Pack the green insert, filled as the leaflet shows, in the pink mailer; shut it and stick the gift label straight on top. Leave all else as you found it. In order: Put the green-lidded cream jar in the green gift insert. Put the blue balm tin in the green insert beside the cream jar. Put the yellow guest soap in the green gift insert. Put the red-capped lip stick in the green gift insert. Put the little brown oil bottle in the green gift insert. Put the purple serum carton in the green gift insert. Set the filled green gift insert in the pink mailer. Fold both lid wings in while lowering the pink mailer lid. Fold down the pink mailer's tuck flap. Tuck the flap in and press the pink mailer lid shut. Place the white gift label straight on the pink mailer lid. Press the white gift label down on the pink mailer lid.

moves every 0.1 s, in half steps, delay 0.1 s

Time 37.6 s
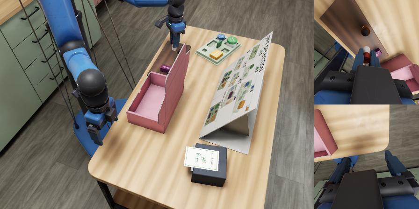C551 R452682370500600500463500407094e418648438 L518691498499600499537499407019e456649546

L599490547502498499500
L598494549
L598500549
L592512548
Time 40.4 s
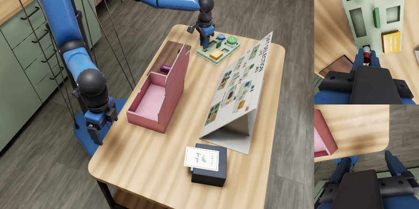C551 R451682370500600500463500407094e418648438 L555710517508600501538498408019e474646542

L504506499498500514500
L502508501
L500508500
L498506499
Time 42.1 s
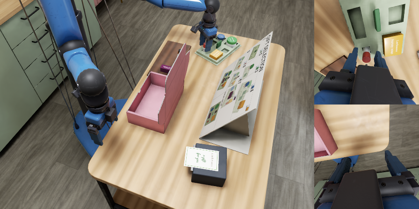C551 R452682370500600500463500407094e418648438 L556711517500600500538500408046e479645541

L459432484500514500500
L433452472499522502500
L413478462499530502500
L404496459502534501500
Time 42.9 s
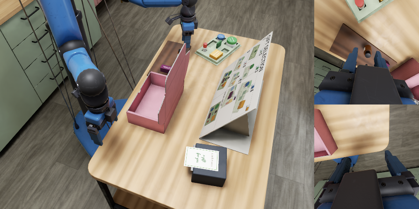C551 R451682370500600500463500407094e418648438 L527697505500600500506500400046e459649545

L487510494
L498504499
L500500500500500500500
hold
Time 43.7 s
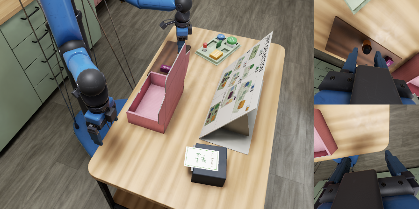C551 R451682370500600500463500407094e418648438 L523703503500600500500500400046e456649547

L500538500
L500536500
L500524500
hold
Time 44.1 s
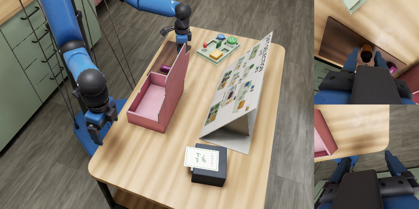C551 R452682370500600500463500407094e418648438 L523711503500600500500500400046e456649547

hold
L500500500500500500460
L500500500500500500460
L500500500500500500460
hold
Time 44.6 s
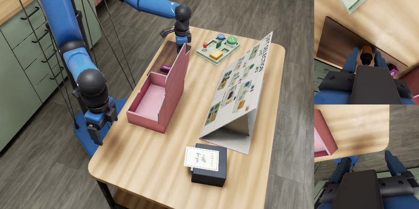C551 R452682370500600500463500407094e418648438 L523713503500600500500500400046e456649547

L499500502500500500464
hold
L500498500
L500480500
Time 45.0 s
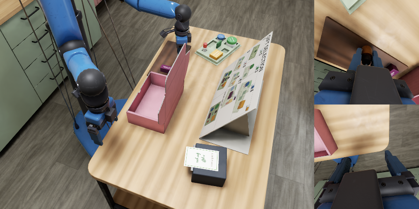C551 R452682370500600500463500407094e418648438 L523713503500600500500500400029e456649547

L502450501
L518428503
L541418508500500500500
L571434514
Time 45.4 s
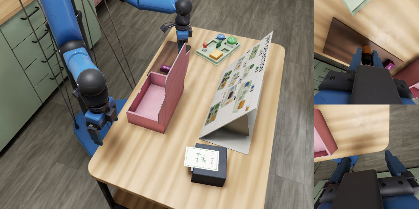C551 R452682370500600500463500407094e418648438 L524703503500600500500500400029e457649546

L594466521
L606484523
L608488523
L608488523
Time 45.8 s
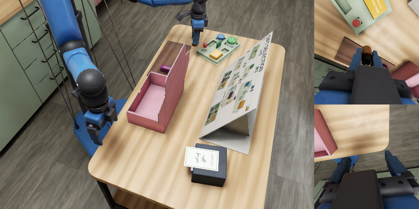C551 R451682370500600500463500407094e418648438 L543694507499600500500500400029e472647540

L606488523
L606488523
L606492523
L592518521
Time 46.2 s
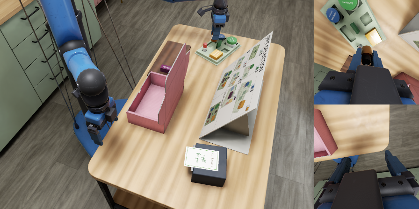C551 R452682370500600500463500407094e418648438 L567691512499600500500500400029e492639537

L566554515
L538570507
L514560502
L500538500
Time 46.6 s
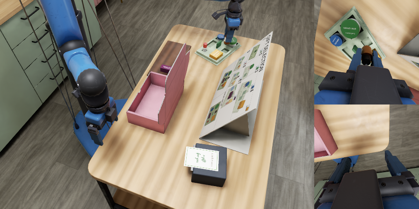C551 R452682370500600500463500407094e418648438 L583701516499600500500500400029e506631535

L496516499
hold
hold
hold
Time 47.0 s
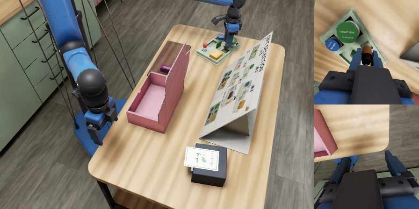C551 R451682370500600500463500407094e418648438 L583706516500600500500500400029e507630535

L500502500504500501500
L500506500508500500500
L498508499508500500500
L498510499508500500500
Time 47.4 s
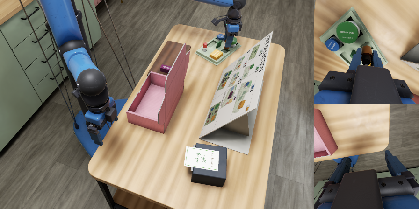C551 R452682370500600500463500407094e418648438 L583707516500600503500503400029e508629534

L498508499511500499500
L499508498511500499500
L500510500510500501500
L499510502508500500500
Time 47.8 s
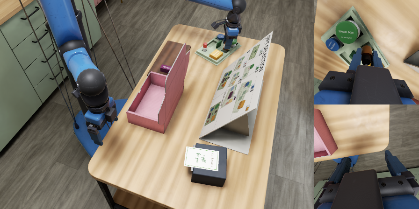C551 R452682370500600500463500407094e418648438 L582709515500599510500510401029e509628532

L500510500504500499500
L499508498502500501500
L499504496
L500502494498500499500
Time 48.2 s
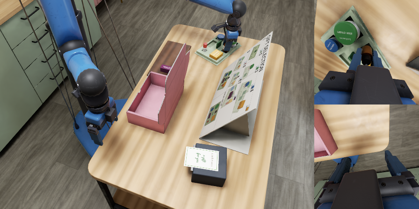C551 R452682370500600500463500407094e418648438 L582711515499599515500515401029e511625530

L499500496488500499500
L499500502479500500500
L498502506477500500500
L499506504
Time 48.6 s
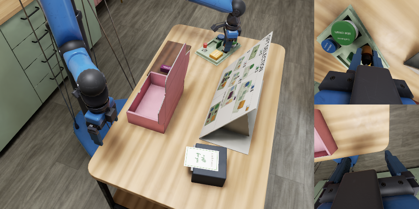C551 R452682370500600500463500407094e418648438 L582712515499600506500506400029e510627532

L499510502496500501500
L500510500
L500506500
hold
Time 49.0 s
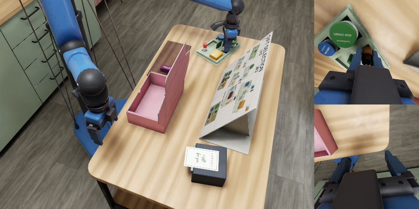C551 R452682370500600500463500407094e418648438 L582714515499600500500500400029e510627534

hold
hold
hold
L500500500500500500513
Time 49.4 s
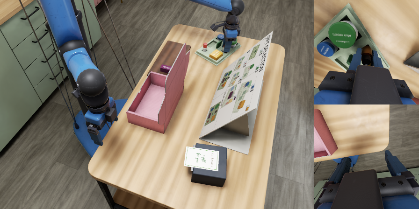C551 R452682370500600500463500407094e418648438 L582714515499600500500500400029e510627534

hold
hold
hold
hold
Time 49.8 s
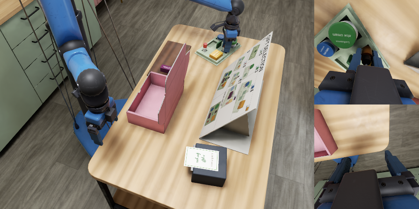C551 R452682370500600500463500407094e418648438 L582714515499600500500500400037e510627534

hold
L498498499
L498474499
L495446496
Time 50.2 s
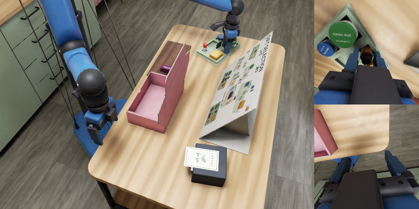C551 R452682370500600500463500407094e418648438 L582713515499600500500500400042e510627534

L472434488500504500500
L445434476500508500500
L423456465500510500500
L410482459500512500500
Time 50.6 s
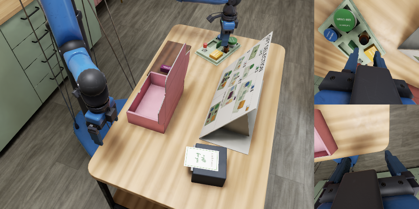C551 R452682370500600500463500407094e418648438 L574699511500600500496500400042e500635535

L404498457499514502500
L403500455499514502500
L403500455500514500500
L405502456500514500500
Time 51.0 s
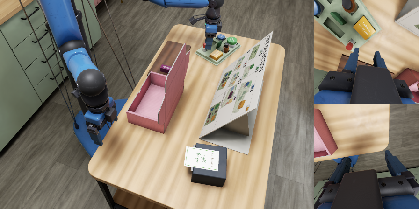C551 R452682370500600500463500407094e418648438 L553698502500600500486500401042e483643536

L405502456499514502500
L403500455499514502500
L402500457499512502500
L404502457499512502500
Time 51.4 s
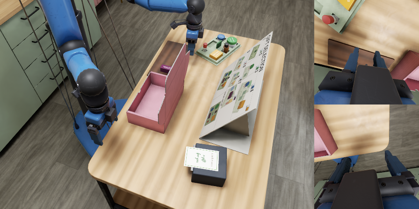C551 R452682370500600500463500407094e418648438 L532698492500600500476500403042e469647538

L407502456500514500500
L407502456500514500500
L423510465499510502500
L443520473499508502500
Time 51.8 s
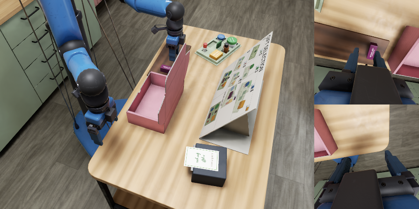C551 R452682370500600500463500407094e418648438 L512699483501600501466501406042e459649542

L469516485
L489506495
hold
hold
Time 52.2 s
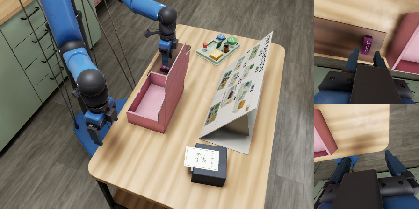C551 R452682370500600500463500407094e418648438 L506701480500600500464501407042e457649543

L500518500500502500500
L500536500
L498542499498502499500
L500538500
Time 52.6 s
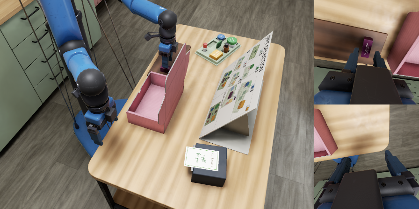C551 R452682370500600500463500407094e418648438 L506706480500600500463500407042e457649543

L499536502
L500532500
L500518500
L500504500
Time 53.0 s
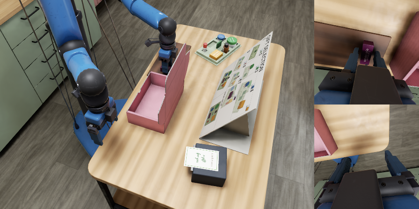C551 R452682370500600500463500407094e418648438 L506714480500600500463500407042e457649543

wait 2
L500500500500500500460
L500500500500500500460
L500500500500500500460
hold
L500500500500500500461
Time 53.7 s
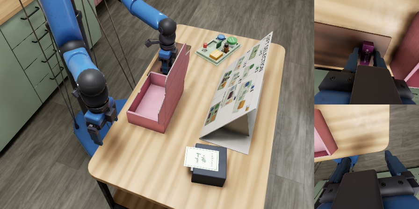C551 R452682370500600500463500407094e418648438 L506714480500600500463500407039e457649543

hold
hold
hold
L500484500
L501458502
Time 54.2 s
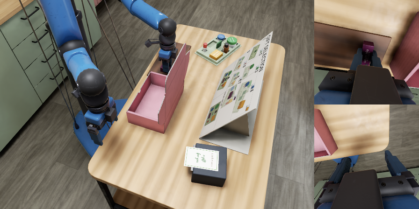C551 R452682370500600500463500407094e418648438 L506714480500600500463500407025e457649543

L512436510500494500500
L528424525502484501500
L548436541502474501500
L565464554500464500500
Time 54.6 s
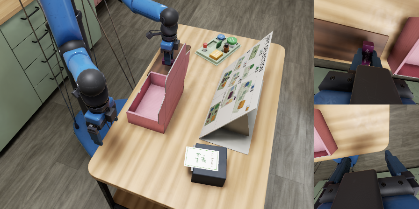C551 R451682370500600500463500407094e418648438 L509702483500600500468500405025e457649544

L578484562500458500500
L581492565502456501500
L580496567502456501500
L580496567501456498500
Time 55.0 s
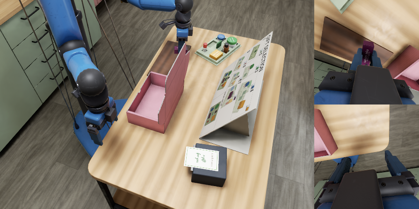C551 R452682370500600500463500407094e418648438 L525696496500600500498499400025e461649543

L580496567501456498500
L580496567502456499500
L581496565502454499500
L581496565501454498500
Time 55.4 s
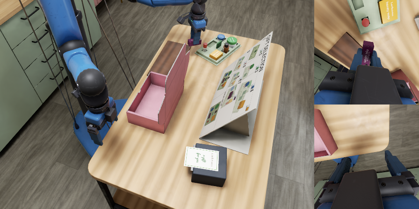C551 R451682370500600500463500407094e418648438 L542696510500600500531500405025e470647542

L581500565501456498500
L579506565500458500500
L567526555500464500500
L546556541501474498500
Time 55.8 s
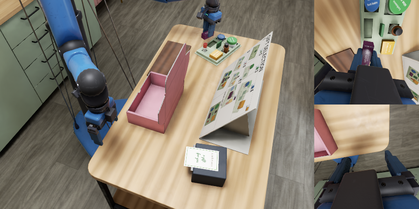C551 R452682370500600500463500407094e418648438 L560696525500600500561500420025e483644542

L527568522501484498500
L510558509
L502536501
L498514499
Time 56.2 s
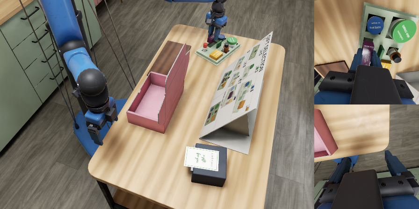C551 R452682370500600500463500407094e418648438 L567709531500600500571500429025e489642543

L498502499
L498500499
hold
L500502500508500502500
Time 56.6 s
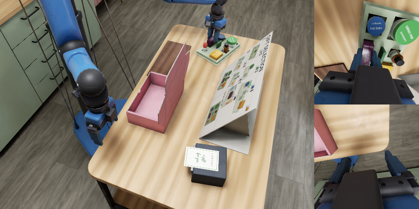C551 R452682370500600500463500407094e418648438 L567710530500600500571500429025e488642543

L502504499517500505500
L502506499523500507500
L500506500517500505500
L500508500
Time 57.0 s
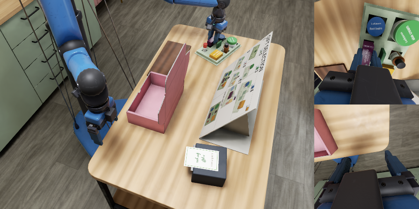C551 R452682370500600500463500407094e418648438 L567711530497599511571510430025e492640541

L499506496
L496500493
L495500494492500498500
L498504499483500495500
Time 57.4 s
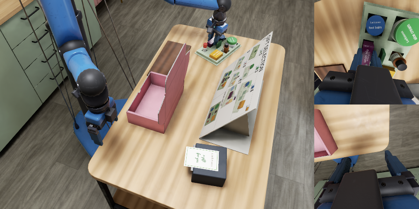C551 R452682370500600500463500407094e418648438 L567713529496599514570512430025e493639539

L499506502477500493500
L499508502485500496500
L499510502
L499510502
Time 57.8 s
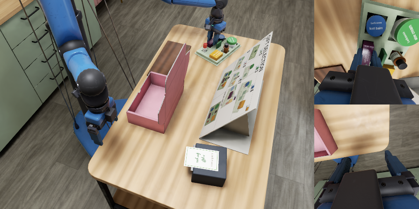C551 R452682370500600500463500407094e418648438 L567714529500600501571500429025e489641543

L500508500
hold
hold
hold
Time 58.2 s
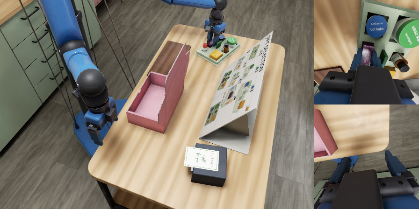C551 R452682370500600500463500407094e418648438 L567716530500600501571500429025e490641543

L499500502500500500514
hold
hold
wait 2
L498498499
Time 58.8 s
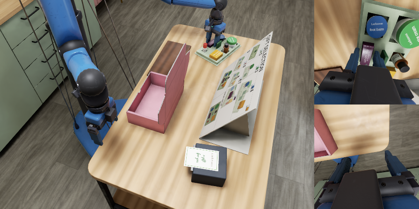C551 R452682370500600500463500407094e418648438 L567716530500600501571500429039e490641543

L498492499
L500468500501502498500
L502446499501508498500
L505440497503524497500
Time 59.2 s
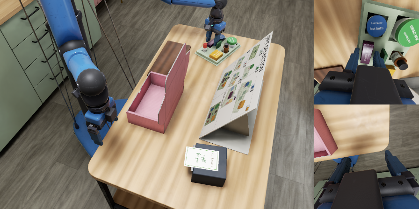C551 R452682370500600500463500407094e418648438 L567713530501600501570500429039e488642543

L507446496506540493500
L510470495507550492500
L510492493505554491500
L512500493505554489500
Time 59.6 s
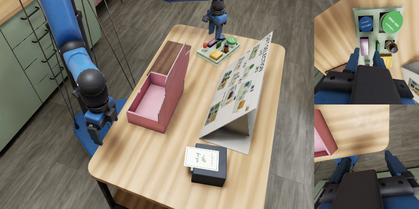C551 R451682370500600500463500407094e418648438 L568702529506600503548500413039e486642542

L512498493503554488500
L511498491501554488500
L511498491500554487500
L511498491500554487500
